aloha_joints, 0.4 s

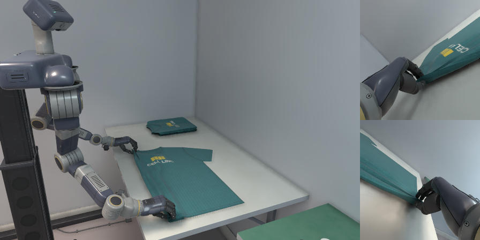R joints 86 -23 -23 89 73 -58 -105, 408 -317 831, 57 0 -82, 82 0 57, 7, tips 16 36 123, 21 58 126, 4 58 125, -13 59 122, -29 63 111. L joints -46 -39 33 90 48 15 -21, 407 299 832, 58 0 -82, -82 0 -58, 9, tips 15 -36 124, 21 -59 126, 4 -62 126, -14 -60 122, -29 -62 111. Torso joints 680. Base. Camera 121 -1114 1524, 37 87 -32, 92 -38 1
[-0.810, -0.687, 0.580, 1.575, 0.842, 0.268, -0.372, 0.10, 0.015, -0.036, 0.124, 0.021, -0.059, 0.126, 0.004, -0.062, 0.126, -0.014, -0.060, 0.122, -0.029, -0.062, 0.111, 1.507, -0.393, -0.395, 1.548, 1.271, -1.010, -1.836, 0.08, 0.016, 0.036, 0.123, 0.021, 0.058, 0.126, 0.004, 0.058, 0.125, -0.013, 0.059, 0.122, -0.029, 0.063, 0.111, 0.680, 0.000, 0.000, 0.000]

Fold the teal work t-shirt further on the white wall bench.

[-0.793, -0.716, 0.558, 1.594, 0.841, 0.282, -0.365, 0.34, 0.015, -0.022, 0.124, 0.021, -0.071, 0.125, 0.004, -0.071, 0.125, -0.012, -0.071, 0.121, -0.027, -0.073, 0.109, 1.503, -0.405, -0.361, 1.567, 1.268, -1.042, -1.837, 0.33, 0.015, 0.022, 0.124, 0.021, 0.070, 0.125, 0.004, 0.070, 0.125, -0.013, 0.071, 0.121, -0.028, 0.072, 0.109, 0.680, 0.000, 0.000, 0.000]
